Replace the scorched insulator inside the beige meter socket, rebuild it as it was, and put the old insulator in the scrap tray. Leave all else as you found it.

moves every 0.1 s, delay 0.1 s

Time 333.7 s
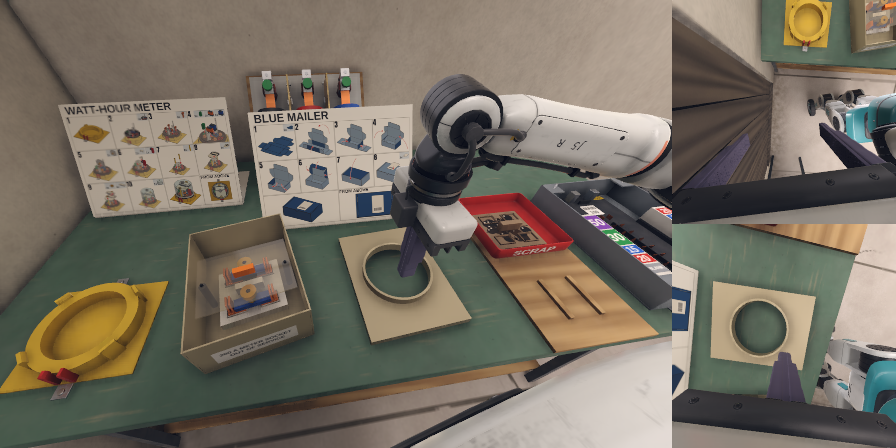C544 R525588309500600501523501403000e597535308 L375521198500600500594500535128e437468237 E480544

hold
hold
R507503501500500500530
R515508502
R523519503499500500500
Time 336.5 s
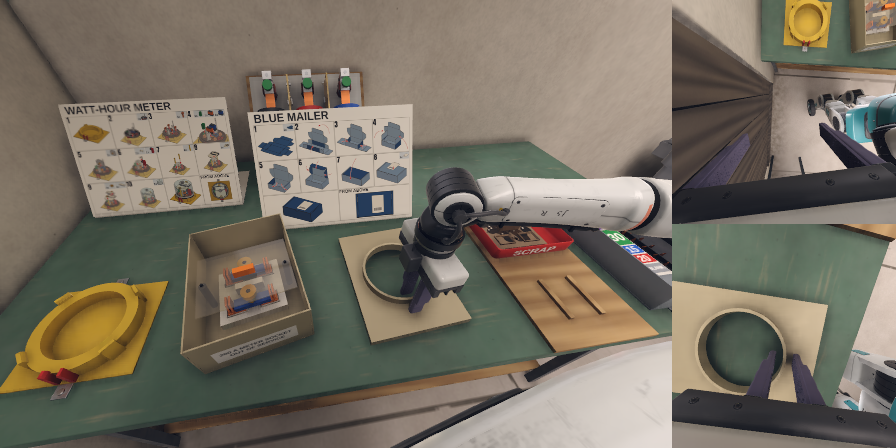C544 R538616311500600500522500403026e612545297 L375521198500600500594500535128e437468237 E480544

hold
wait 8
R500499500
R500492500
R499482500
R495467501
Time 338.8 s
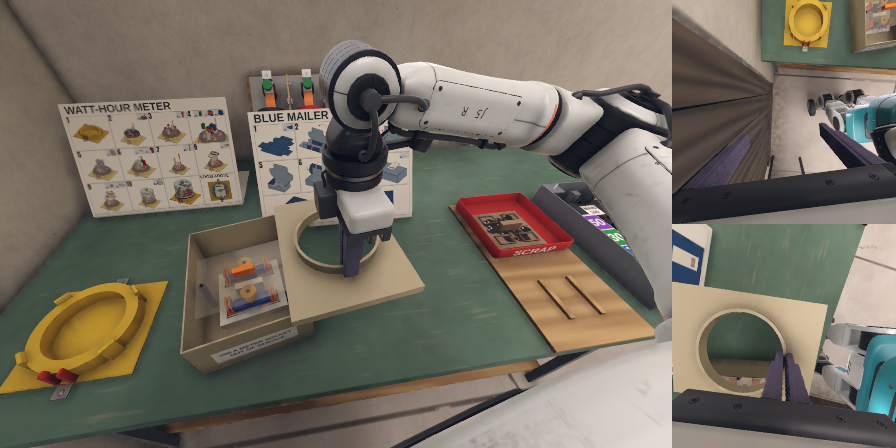C544 R499581305500600500528499404006e569527318 L375521198500600500594500534128e437468237 E480544

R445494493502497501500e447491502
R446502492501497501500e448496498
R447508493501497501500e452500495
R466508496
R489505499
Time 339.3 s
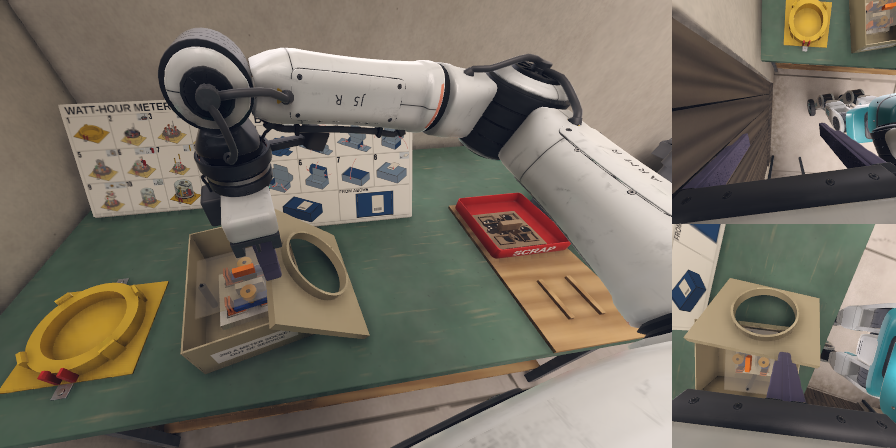C544 R470581301500600502533502406000e542524316 L375521198500600500594500535128e437468237 E480544

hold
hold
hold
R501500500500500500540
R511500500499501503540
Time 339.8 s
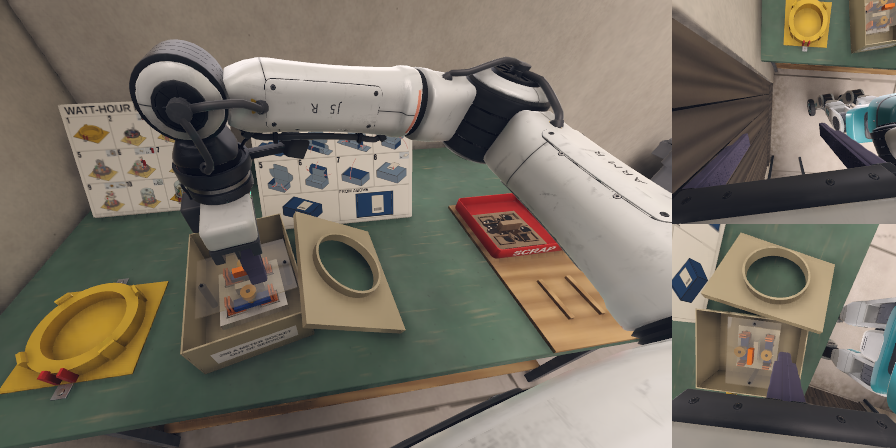C544 R469581301499600502533503406000e542525317 L375521198500600500594500534128e437468237 E480544

R522501499497502507540
R534502499496503511540
R543504500495504514540
R547506500494505515540
R548508499495505515540
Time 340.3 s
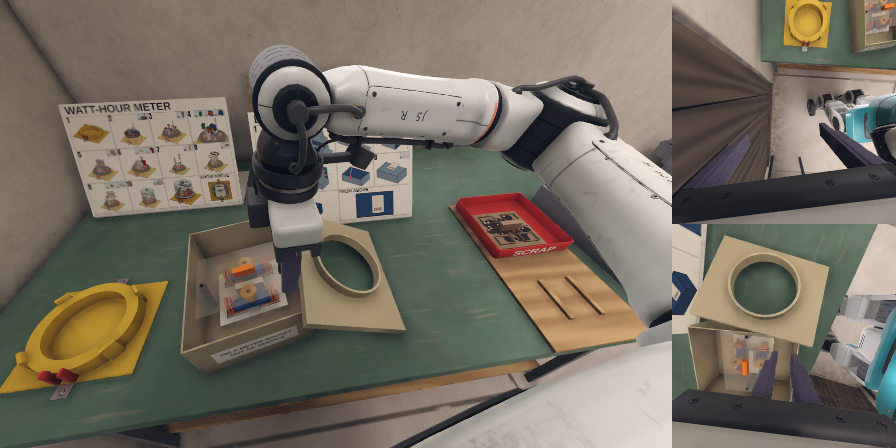C544 R486583301480598497528502404045e576533317 L375521198500600500594500535128e437468237 E480544

R547511499495504514523
R545515500495504513500
R540522501496504512500
R533528501497503510500
R519526500498502506500
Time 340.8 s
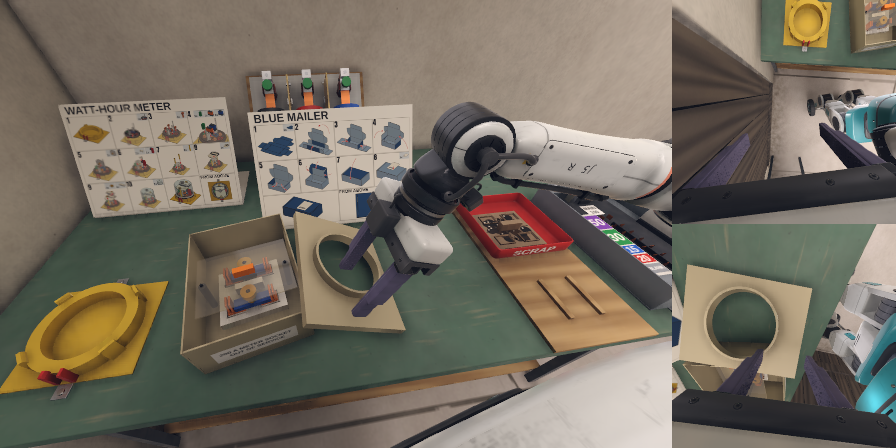C544 R509591301455589492520501402076e616542293 L375521198500600500594500534128e437468237 E480544

R506521500
R500512500500500500500
hold
R501500500
hold
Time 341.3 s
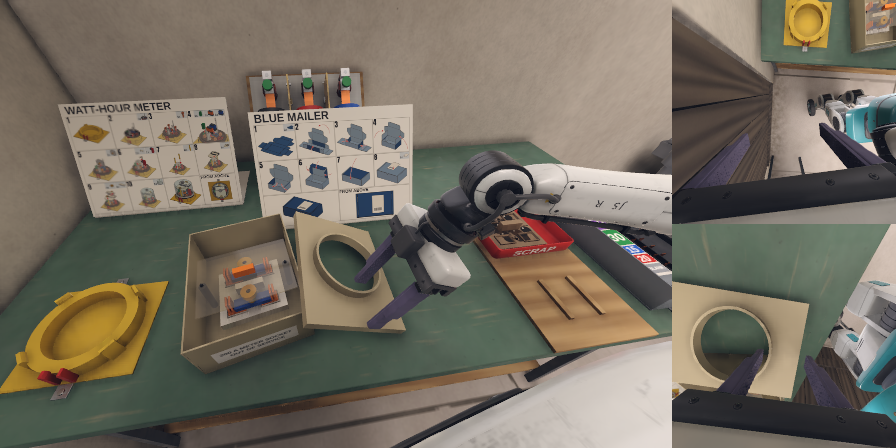C544 R513599301452587491519501402076e618543289 L375521198500600500594500535128e437468237 E480544

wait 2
R498504500
R495508499500500499500
R493511499
R493512499
R494512499
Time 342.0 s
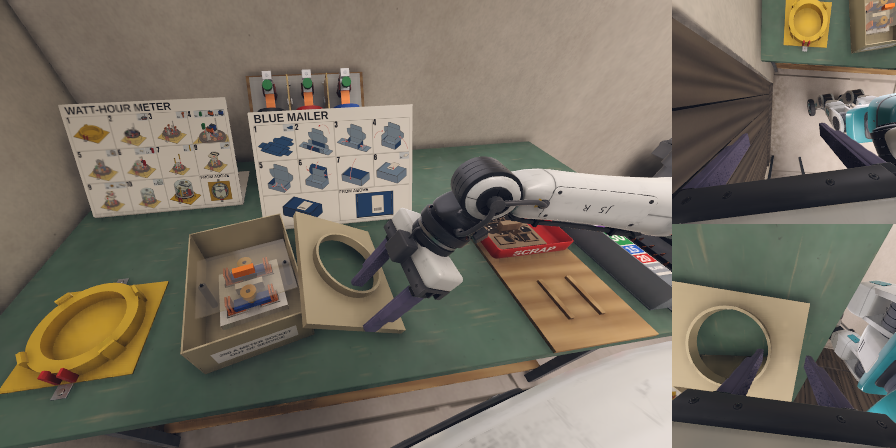C544 R511603300453588491519500402076e616545292 L375521198500600500594500535128e437468237 E480544

R494512499
R494512499
R494510499e495502505
R496506499
hold
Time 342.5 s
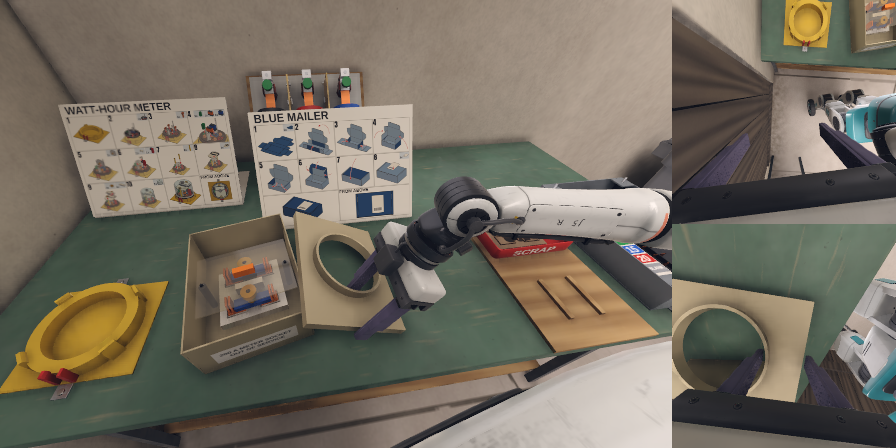C544 R507609300453588491519500402076e613547294 L375521198500600500594500535128e437468237 E480544

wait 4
R501500500
hold
hold
hold
R500500500499501500460
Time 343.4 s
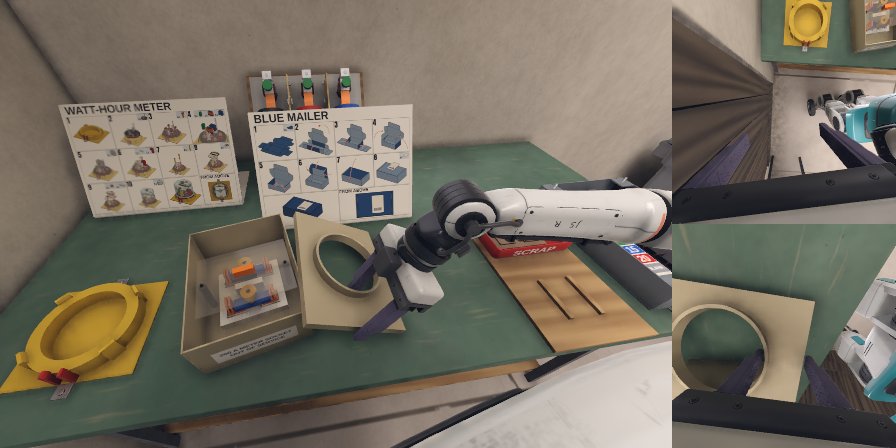C544 R507609300453588491519500402076e614547294 L375521198500600500594500535128e437468237 E480544

R500500500499501500460
R500500501500500500460
R500500500500500500460
R500500501501500500490
R500500501501500500490
R500500501501500500490
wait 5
R500497500
R500492500
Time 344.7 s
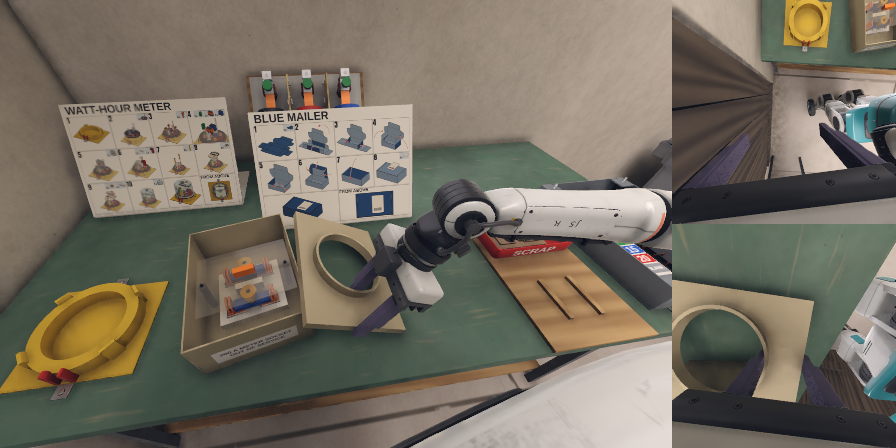C544 R508609300453588491518499402063e614547294 L375521198500600500594500535128e437468237 E480544

R500487501501500497500
R501484502503500494500
R502482501504499490500
R503481501505499487500
R504481502505499486500
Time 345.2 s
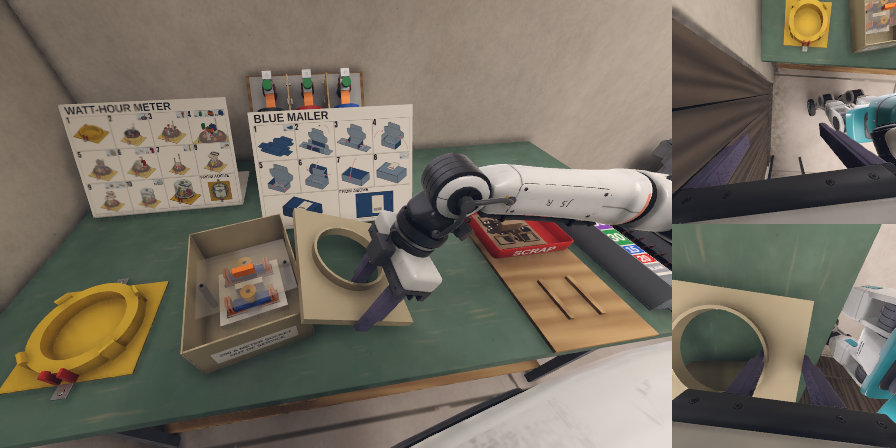C544 R509601300468594492517498402063e605544302 L375521198500600500594500535128e437468237 E480544

R504481501505499486500
R504481501505499486500
R504480501505499485500
R504482502504499487500
R502486502504499491500
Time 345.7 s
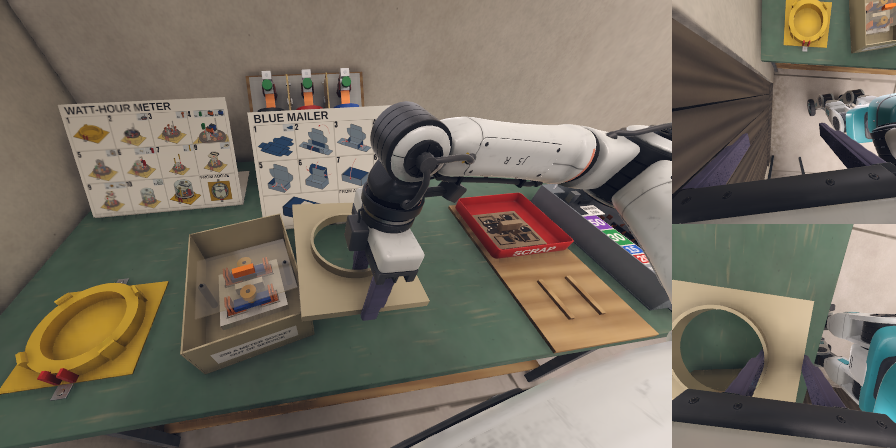C544 R511591300495600497518498402063e587537313 L375521198500600500594500535128e437468237 E480544

R502491501503500495500
R501495500503500498500
R500498500
hold
hold
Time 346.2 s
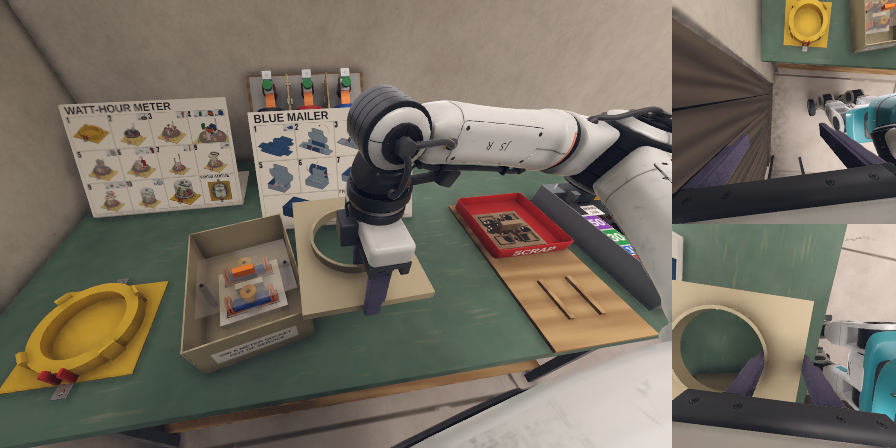C544 R511589300501600498518498402063e584535314 L375521198500600500594500535128e437468237 E480544

hold
R500499500503500501500
hold
R499499500
hold
hold
